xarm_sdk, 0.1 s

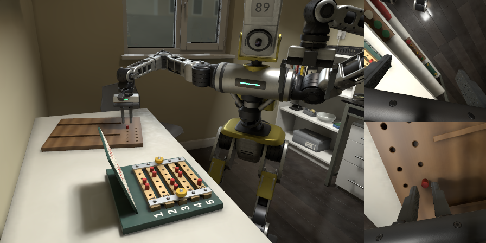R 209 -517 60, 0 0 -100, 61 -80 0, 22. L 317 192 321, 0 0 -100, 0 100 0, 110. Base. Camera 1116 202 486, -84 -41 -35, -45 89 4
right.set_servo_cartesian([208.9, -516.6, 59.5, 179.8, 0.1, 37.2])
right.set_gripper_position(173)
left.set_servo_cartesian([316.7, 191.6, 321.3, -179.9, 0.0, -179.9])
left.set_gripper_position(850)
base.move(0.0, 0.0, 0.0)

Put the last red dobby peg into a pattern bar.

right.set_servo_cartesian([208.8, -516.6, 38.1, 179.8, 0.1, 37.2])
left.set_servo_cartesian([316.8, 191.5, 321.4, -179.9, 0.0, -179.9])
